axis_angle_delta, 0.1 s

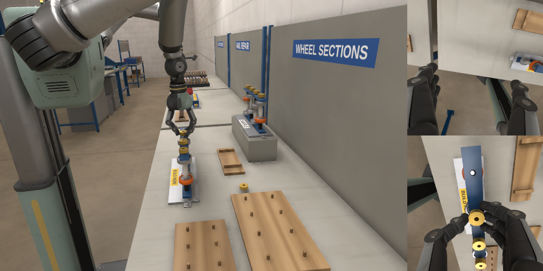R 396 -19 179, 2 0 -100, 99 -10 2, 23, tips 0 -19 145, 23 16 146, 0 22 147, -23 16 146. L 425 331 301, 0 0 -100, 0 -100 0, 126, tips 0 76 145, 23 -74 147, 0 -74 147, -23 -74 147. Base. Camera 332 -915 488, 15 93 -35, 98 -17 -5

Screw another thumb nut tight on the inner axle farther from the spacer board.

right position: 0.0 0.0 -0.1; rotation: -0.01 0.01 -1.00 4.0; gripper: 0.9; thumb: 0.0 0.6 -0.2; index: 0.0 -0.1 -0.1; middle: 0.0 -0.9 -0.2; ring: 0.0 -0.1 -0.1
left position: 0.0 0.0 0.0
base: 0.0 0.0 0.0
